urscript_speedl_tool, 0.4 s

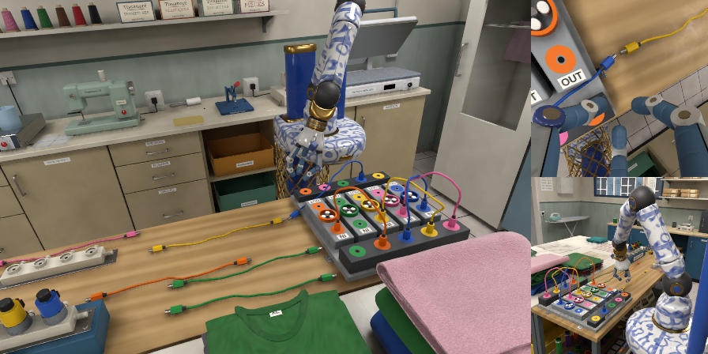R 77 479 879, -34 93 -14, -78 -20 60, 32, tips 0 -24 146, 21 12 146, -21 12 147. Base. Camera 612, -3 48 88, 100 7 0

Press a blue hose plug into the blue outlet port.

speedl(in_tool([0.048, -0.054, 0.150, -0.29, -0.42, 0.21]), a=5)
rq_move(198)
set_thumb([0.000, 0.000, 0.000])
set_index([0.000, 0.000, 0.000])
set_middle([0.000, 0.000, 0.000])
set_base([0.000, 0.000, 0.000])
